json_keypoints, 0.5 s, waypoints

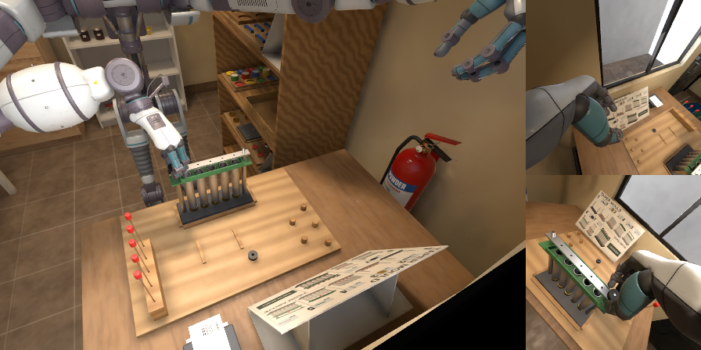R 511 14 246, 1 -1 -100, 95 31 0, 29, tips 22 34 153, 33 83 154, 9 84 154. L 809 543 596, -26 -47 -85, -96 21 18, 42, tips 22 -27 153, 30 -89 155, 6 -89 154. Base. Camera 1145 -17 807, -63 32 -71, 41 91 4
{"right": {"points": [509.8, 15.2, 366.3, 487.6, 6.3, 246.2, 534.0, 21.4, 246.4], "thumb": [21.8, 34.2, 152.5], "index": [33.4, 83.1, 154.4], "middle": [8.7, 83.6, 153.9]}, "left": {"points": [839.5, 598.7, 697.3, 778.9, 549.0, 601.3, 838.8, 536.2, 590.3], "thumb": [21.5, -26.5, 153.3], "index": [29.7, -89.3, 154.7], "middle": [6.0, -89.1, 154.3]}, "base": [0.0, 0.0, 0.000]}

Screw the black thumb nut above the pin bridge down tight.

{"right": {"points": [509.8, 12.1, 365.8, 500.0, -12.4, 245.8, 520.5, 36.0, 245.8], "thumb": [21.8, 31.0, 152.9], "index": [33.4, 84.7, 154.6], "middle": [8.7, 84.9, 154.5]}, "left": {"points": [839.3, 597.5, 698.0, 778.7, 547.9, 602.0, 838.7, 535.1, 590.9], "thumb": [21.7, -26.3, 153.3], "index": [29.7, -88.8, 154.9], "middle": [6.0, -89.8, 155.0]}}
